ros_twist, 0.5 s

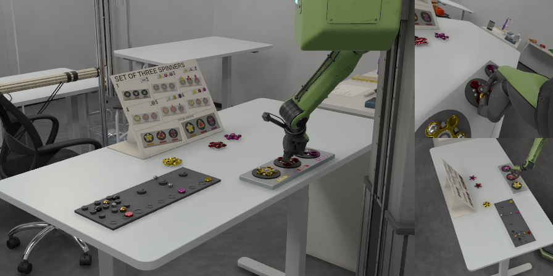R 63 -566 34, 15 -9 -98, -45 -89 1, 5, tips 18 32 107, 19 59 109, 7 45 63, -10 43 56. Camera 283 1114 668, 2 -95 -32, -100 -2 0

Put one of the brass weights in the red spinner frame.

twist: {linear: {x: -0.001, y: -0.001, z: -0.008}, angular: {x: 0.00, y: 0.00, z: -0.02}}
gripper: {position: 0.000}
thumb: {thumb_x: 0.000, thumb_y: 0.000, thumb_z: 0.000}
index: {index_x: 0.000, index_y: 0.000, index_z: 0.000}
middle: {middle_x: 0.000, middle_y: 0.000, middle_z: 0.000}
ring: {ring_x: 0.000, ring_y: 0.000, ring_z: 0.000}
